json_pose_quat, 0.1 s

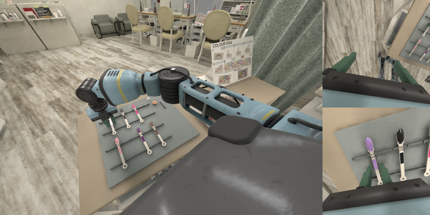R 608 -36 29, -1 -2 -100, -14 -99 2, 24. L 423 287 301, 0 0 -100, 0 -100 0, 110. Base. Head -37 47. Camera 198 -48 486, 54 -41 -73, -61 -79 0
{"right": {"position": [0.608, -0.036, 0.029], "rotation": [0.010, 0.997, -0.071, -0.005], "gripper": 0.024}, "left": {"position": [0.423, 0.287, 0.301], "rotation": [0.000, 1.000, 0.000, 0.001], "gripper": 0.110}, "base": [0.000, 0.000, 0.000], "head": [-0.652, 0.820]}

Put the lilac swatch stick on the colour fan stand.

{"right": {"position": [0.608, -0.036, 0.026]}}
